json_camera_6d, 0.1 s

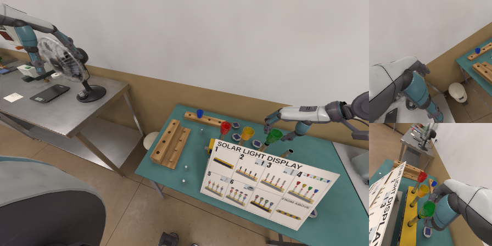R 390 44 519, -2 64 77, -72 -54 44, 38, tips 21 29 153, 34 90 155, 9 85 153. L -462 -230 458, 0 66 75, -35 71 -62, 119, tips 21 14 152, 30 -130 154, 6 -130 154. Base. Camera 690, 0 -66 -75
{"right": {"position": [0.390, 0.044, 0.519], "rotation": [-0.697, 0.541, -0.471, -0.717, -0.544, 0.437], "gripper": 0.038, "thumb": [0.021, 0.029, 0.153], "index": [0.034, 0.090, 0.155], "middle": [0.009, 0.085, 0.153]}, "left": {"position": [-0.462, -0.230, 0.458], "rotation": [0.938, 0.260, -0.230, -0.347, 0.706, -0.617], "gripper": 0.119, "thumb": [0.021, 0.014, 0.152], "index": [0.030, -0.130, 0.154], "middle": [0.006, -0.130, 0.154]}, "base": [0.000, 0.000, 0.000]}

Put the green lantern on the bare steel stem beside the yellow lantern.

{"right": {"position": [0.390, 0.045, 0.521], "rotation": [-0.697, 0.532, -0.480, -0.717, -0.536, 0.446], "gripper": 0.024, "thumb": [0.024, 0.042, 0.151], "index": [0.033, 0.080, 0.153], "middle": [0.009, 0.082, 0.152]}, "left": {"position": [-0.462, -0.230, 0.458], "rotation": [0.938, 0.260, -0.230, -0.347, 0.707, -0.617], "gripper": 0.119, "thumb": [0.021, 0.014, 0.152], "index": [0.030, -0.130, 0.154], "middle": [0.006, -0.130, 0.154]}, "base": [0.000, 0.000, 0.000]}
